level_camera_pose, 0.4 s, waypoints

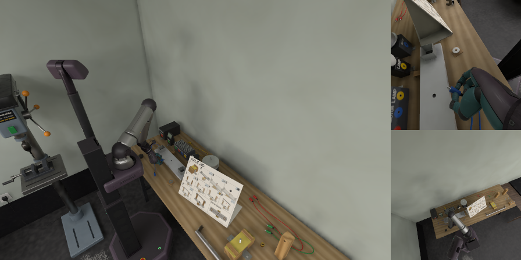R -309 1156 1229, 57 71 41, 13 41 -90, 0, tips 18 36 106, 18 57 108, 6 45 62, -10 43 56, -22 42 51. Base. Camera 1229, -2 57 82, 100 3 0
R423789557557571541513541410000t500500500i500500500m500500500r500500500l500500500 B500500500

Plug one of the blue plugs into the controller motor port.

R431790561542587526539508408000t503522486i505479485
